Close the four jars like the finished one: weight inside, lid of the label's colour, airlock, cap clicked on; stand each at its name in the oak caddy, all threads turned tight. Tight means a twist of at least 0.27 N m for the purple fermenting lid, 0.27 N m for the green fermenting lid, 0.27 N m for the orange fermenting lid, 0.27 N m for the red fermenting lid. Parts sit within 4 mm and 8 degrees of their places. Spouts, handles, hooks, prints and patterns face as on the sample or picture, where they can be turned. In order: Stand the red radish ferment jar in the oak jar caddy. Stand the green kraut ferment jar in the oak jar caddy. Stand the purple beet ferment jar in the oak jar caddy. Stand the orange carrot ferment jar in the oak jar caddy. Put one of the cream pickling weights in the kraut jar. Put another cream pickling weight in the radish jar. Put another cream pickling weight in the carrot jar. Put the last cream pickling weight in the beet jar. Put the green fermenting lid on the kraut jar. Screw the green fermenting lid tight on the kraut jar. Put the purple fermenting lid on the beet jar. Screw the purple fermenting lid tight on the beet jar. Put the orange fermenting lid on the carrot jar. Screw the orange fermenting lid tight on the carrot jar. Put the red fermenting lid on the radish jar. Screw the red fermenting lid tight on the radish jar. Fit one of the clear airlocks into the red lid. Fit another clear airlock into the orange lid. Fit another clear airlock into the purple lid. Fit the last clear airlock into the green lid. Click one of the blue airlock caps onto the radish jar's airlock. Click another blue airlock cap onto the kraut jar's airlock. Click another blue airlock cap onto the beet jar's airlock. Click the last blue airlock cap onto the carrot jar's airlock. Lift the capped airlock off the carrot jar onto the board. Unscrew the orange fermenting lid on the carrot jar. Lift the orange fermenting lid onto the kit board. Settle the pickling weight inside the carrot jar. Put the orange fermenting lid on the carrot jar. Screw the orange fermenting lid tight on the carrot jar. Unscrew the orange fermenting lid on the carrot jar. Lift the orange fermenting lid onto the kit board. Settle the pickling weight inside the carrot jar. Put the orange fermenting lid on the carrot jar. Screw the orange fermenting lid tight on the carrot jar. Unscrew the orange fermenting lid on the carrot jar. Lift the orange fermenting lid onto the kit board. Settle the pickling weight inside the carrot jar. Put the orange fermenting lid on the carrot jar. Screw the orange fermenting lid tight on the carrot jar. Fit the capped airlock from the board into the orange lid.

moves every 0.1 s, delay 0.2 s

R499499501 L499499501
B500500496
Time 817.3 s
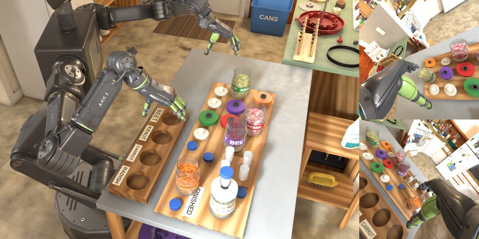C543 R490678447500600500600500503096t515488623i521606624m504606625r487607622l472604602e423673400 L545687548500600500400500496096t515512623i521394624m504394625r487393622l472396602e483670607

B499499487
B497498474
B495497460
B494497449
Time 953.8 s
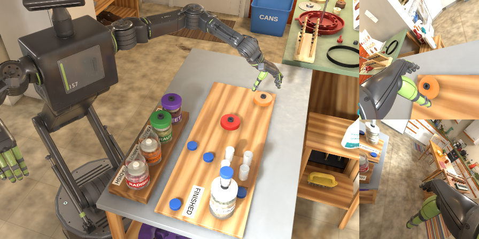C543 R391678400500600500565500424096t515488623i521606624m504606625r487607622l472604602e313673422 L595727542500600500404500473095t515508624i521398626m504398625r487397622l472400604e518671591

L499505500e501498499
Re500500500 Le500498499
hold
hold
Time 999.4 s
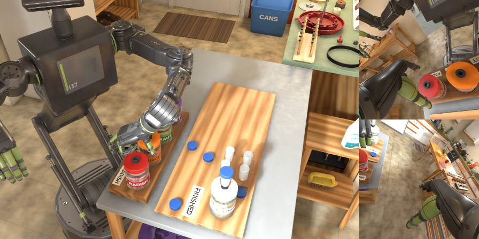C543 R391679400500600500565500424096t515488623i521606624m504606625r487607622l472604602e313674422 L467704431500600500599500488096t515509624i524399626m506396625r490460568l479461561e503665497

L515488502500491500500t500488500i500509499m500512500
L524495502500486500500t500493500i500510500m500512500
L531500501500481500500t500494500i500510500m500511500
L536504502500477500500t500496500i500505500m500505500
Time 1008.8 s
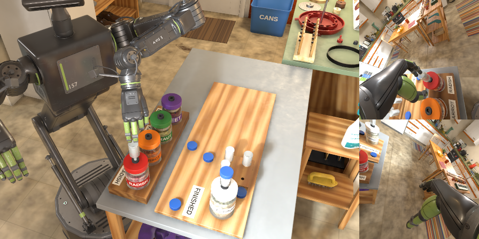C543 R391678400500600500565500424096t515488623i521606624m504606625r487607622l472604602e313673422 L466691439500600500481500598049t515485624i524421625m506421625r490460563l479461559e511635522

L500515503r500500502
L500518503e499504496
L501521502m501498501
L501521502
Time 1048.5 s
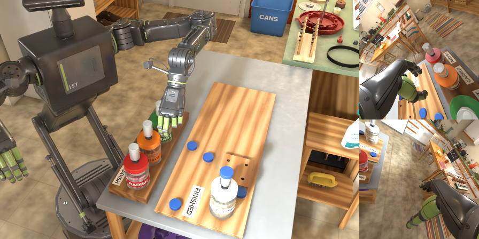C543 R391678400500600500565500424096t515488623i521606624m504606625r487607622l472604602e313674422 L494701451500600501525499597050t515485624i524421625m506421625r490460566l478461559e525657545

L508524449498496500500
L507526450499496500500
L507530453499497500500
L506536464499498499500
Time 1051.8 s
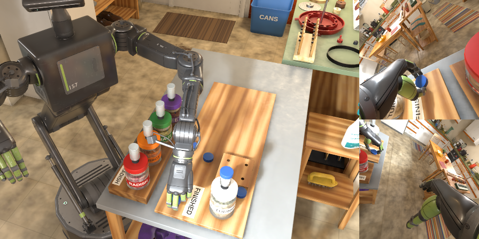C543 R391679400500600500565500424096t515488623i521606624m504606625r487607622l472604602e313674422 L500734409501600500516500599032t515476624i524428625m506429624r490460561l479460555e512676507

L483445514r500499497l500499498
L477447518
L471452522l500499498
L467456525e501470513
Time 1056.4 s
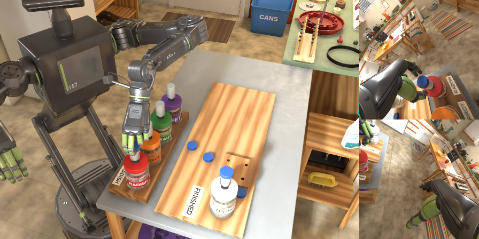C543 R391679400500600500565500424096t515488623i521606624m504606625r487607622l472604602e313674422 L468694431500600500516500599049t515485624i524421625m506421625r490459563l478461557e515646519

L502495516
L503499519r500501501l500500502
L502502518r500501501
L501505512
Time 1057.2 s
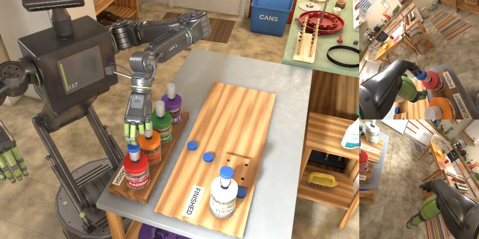C543 R391678400500600500565500424096t515488623i521606624m504606625r487607622l472604602e313674422 L469693439500600500516500599049t515485624i524421625m506421625r490460566l478461560e518647525

L501515503e500501499
L501519503i500499501m501499501e500503498
L502521503m501498502
L502522503i500498501
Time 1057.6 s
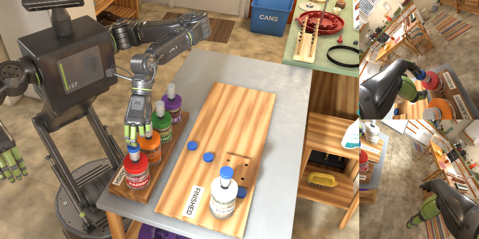C543 R391678400500600500565500424096t515488623i521606624m504606625r487607622l472604602e313674422 L469695438500600497516503599047t515485624i524423625m506423624r490460566l478461560e518647526

Lm501497502
Li500497501
Li500496502m501496503
L502520503
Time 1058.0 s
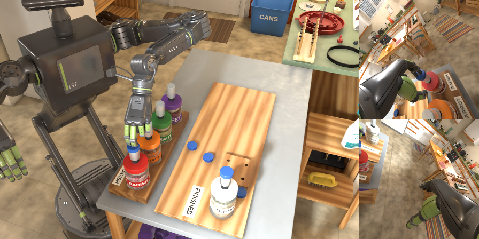C543 R391678401500600500565500424096t515488623i521606624m504606625r487607622l472604602e313674422 L469695438499600494516506599047t515485624i524423624m506423624r490460566l478461560e519648526

L502513502m501495503
L502505502i500496501
L501499501
L501493501
L503485502
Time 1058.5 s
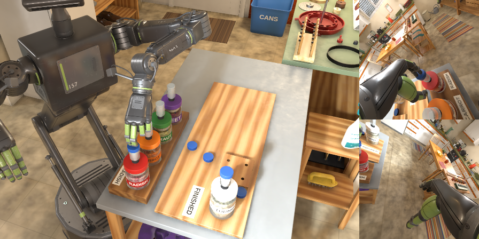C543 R391678401500600500565500424096t515488623i521606624m504606625r487607622l472604602e313674422 L469695439499600496516504599049t515485624i524421626m506421626r490460566l478461560e518648526

L508480505i500502499m500500499
L517487509m499502498
L527498511
L538508514m500502499e511510524
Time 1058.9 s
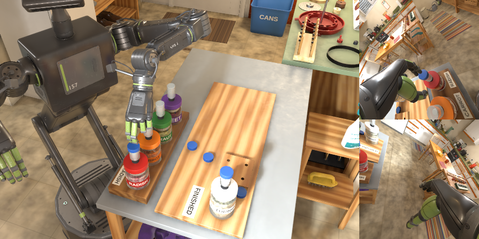C543 R391679400500600500565500424096t515488623i521606624m504606625r487607622l472604602e313674422 L471690439500600500516500599051t515485624i524419626m507418627r490460566l478461560e518645527

L547512517m500501500e512513530
L552514519e512517533
L553516520
L553516520
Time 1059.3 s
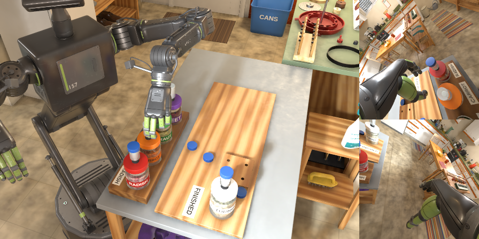C543 R391679400500600500565500424096t515488623i521606624m504606625r487607622l472604602e313674422 L487692445500600500516500599049t515485624i524421625m506421625r490460566l478461560e522649538

L553517520
L551523518
L546530517e502515520
Re502502499 L539539514
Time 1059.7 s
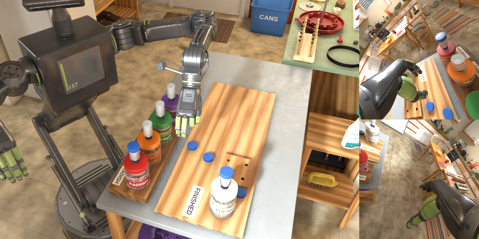C543 R391678400500600500565500424096t515488623i521606624m504606625r487607622l472604602e313674422 L512700454500600500516500599049t515485624i524421625m506421625r490460566l478461560e526661553

L532545512
L522550508
L513549506
L506537503
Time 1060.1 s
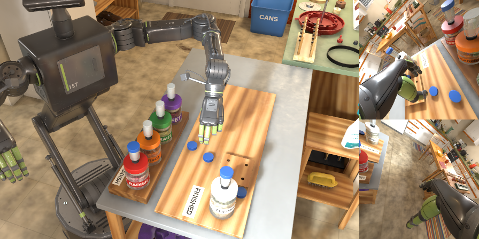C543 R391678400500600500565500424096t515488623i521606624m504606625r487607622l472604602e313674422 L527716459500600500516500599049t515485624i524421625m506421625r490460566l478461560e527666557

L501524501
L499513500
L499506501
L500501501
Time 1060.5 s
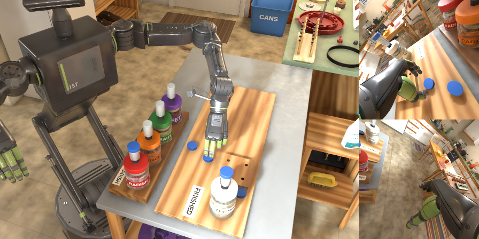C543 R391678400500600500565500424096t515488623i521606624m504606625r487607622l472604602e313674422 L531733461500600500516500599049t515485624i524421625m506421625r490460566l478461560e527673557

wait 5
L499499501
hold
hold
hold
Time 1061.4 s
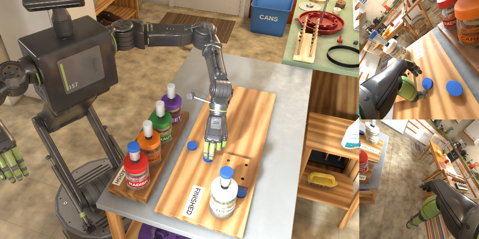C543 R391678400500600500565500424096t515488623i521606624m504606625r487607622l472604602e313674422 L530735460500600500516500599049t515485624i524421625m506421625r490460566l478461560e527674557

L498506500
L496514500
L496516501
L498514501
L500512501
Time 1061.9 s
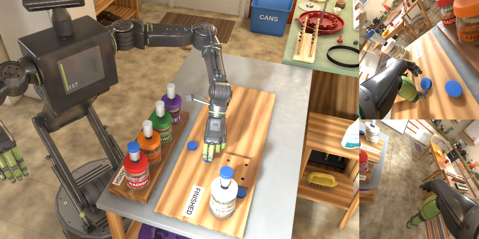C543 R391678400500600500565500424096t515488623i521606624m504606625r487607622l472604602e313674422 L530738460500600500516500599049t515485624i524421625m506421625r490460566l478461560e527675557

L500510501
L499505501
L499501501
hold
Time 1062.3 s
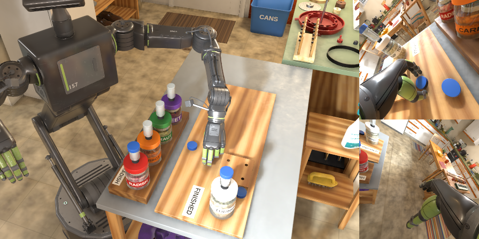C543 R391678400500600500565500424096t515488623i521606624m504606625r487607622l472604602e313674422 L530743460500600500516500599049t515485624i524421625m506421625r490460566l478461560e527678556

hold
Lt500489500i500512500m500511500
Lt501495500i500502500m500502500r500500499l501500499
Lt501488499i499505500m500505499r500500497l501500497
Lt501483497i499507499m500507498
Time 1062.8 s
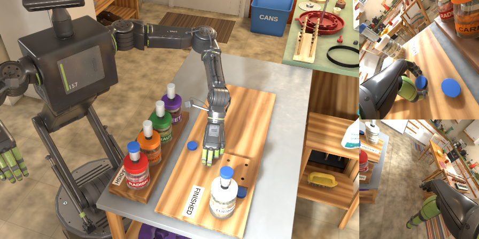C543 R391679400500600500565500424096t515488623i521606624m504606625r487607622l472604602e313674422 L529743460500600500516500599045t515484624i524423625m506423625r490460566l478461560e527678556

L499493501r500500497l501500497
L499479502i499509498m500508498r500500497l501500497e501488502
L497461503t501486496m500509498r500500497
L493448505500501500500r500500497l500500498
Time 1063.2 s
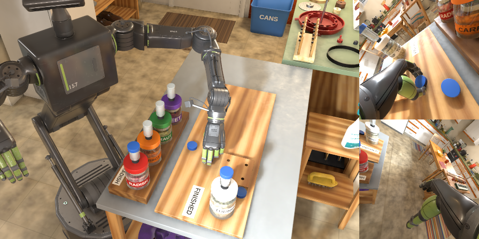C543 R391679400500600500565500424096t515488623i521606624m504606625r487607622l472604602e313674422 L529742460500600500516500599032t515475624i524428625m506428625r490460563l479461556e527676556

L485442509500502500500m500508498r500499497l500500498
L478443513500502500500
L472447516500503500500t501485497r500499498l500499498e497479516
Re499498501 L466452519500504500500
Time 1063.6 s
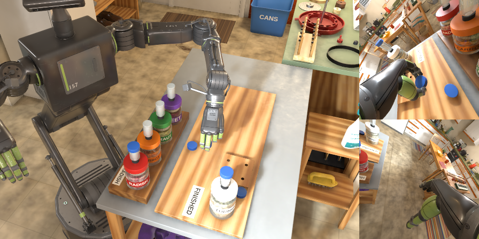C543 R391678400500600500565500424096t515488623i521606624m504606625r487607622l472604602e313674422 L526723462500600500517500598032t515476624i523429625m506429625r490460559l479461554e527669560

L461457523500505500500
L457461524500505500500r500499499l500499499
L456464525501505501500
L458465524501505501500
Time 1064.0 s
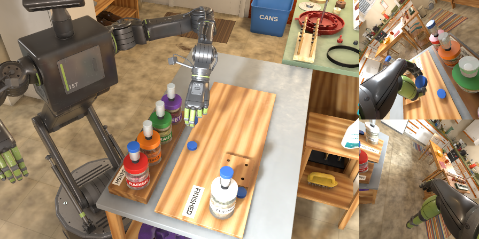C543 R391678400500600500565500424096t515488623i521606624m504606625r487607622l472604602e313674422 L509700471501600499524501597032t515476624i523429625m506429625r490459558l479460552e525660569

L462472522501505500500r499499499l500499499
L466482519500505500500
L475495514500503501500
L485506508
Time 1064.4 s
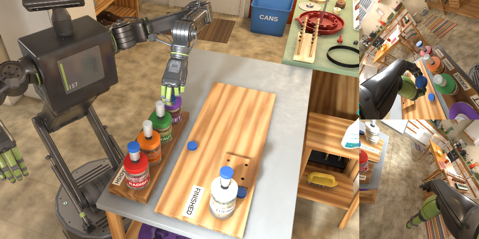C543 R391678400500600500565500424096t515488623i521606624m504606625r487607622l472604602e313674422 L494688479501600500530500595032t515476624i523429625m506429625r490458557l478459551e524657572

L494510504500501501500
L499508501
L500506501
L500504501
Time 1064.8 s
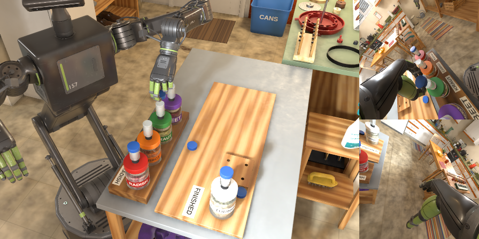C543 R391678400500600500565500424096t515488623i521606624m504606625r487607622l472604602e313674422 L486689483500600500533500595032t515476624i523429625m506429625r490458556l478458551e523657573

L500503501
hold
hold
hold
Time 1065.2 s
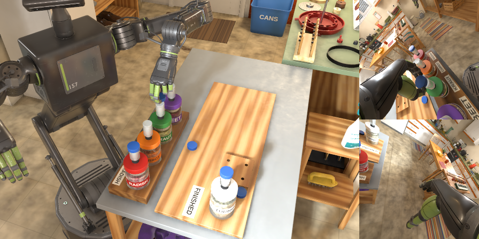C543 R391678400500600500565500424096t515488623i521606624m504606625r487607622l472604602e313674422 L486691483500600500533500594032t515476624i523429625m506429625r490458556l478458551e524658574

L499507500
L499514500
L499514500
L500510500
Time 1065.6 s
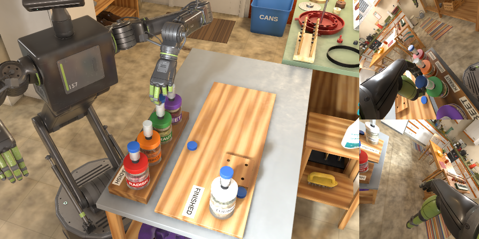C543 R391678400500600500565500424096t515488623i521606624m504606625r487607622l472604602e313674422 L486693483500600500533500594032t515476624i523429625m506429625r490458556l478458551e524659574

L500506501
hold
hold
hold
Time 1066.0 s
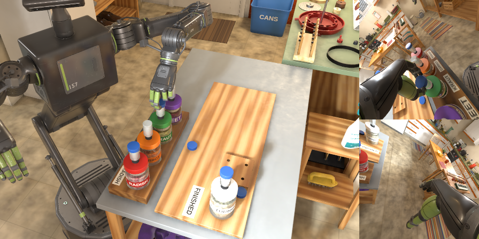C543 R391678400500600500565500424096t515488623i521606624m504606625r487607622l472604602e313674422 L486697483500600500533500594032t515476624i523429625m506429625r490458556l478458551e524661574

Lt501492499i500503500m500504499
Lt500499500i500501500m500501500
Lt500502500i500498500m500498500
Lt500504500i500496500m500496500
Lt500508500i500492500m500493500r500501502l500501501
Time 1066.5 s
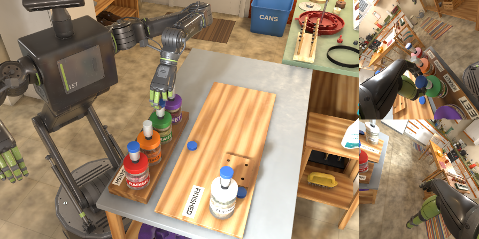C543 R391678400500600500565500424096t515488623i521606624m504606625r487607622l472604602e313674422 L486697483500600500533500594034t515477625i524429625m507428625r490458556l478458551e524661574

Li500494500r501503503l501502505
Li500497500r500501506l500501504
Lt500501500r500501504l501502504
L500496501r500500503l501501504e499495500
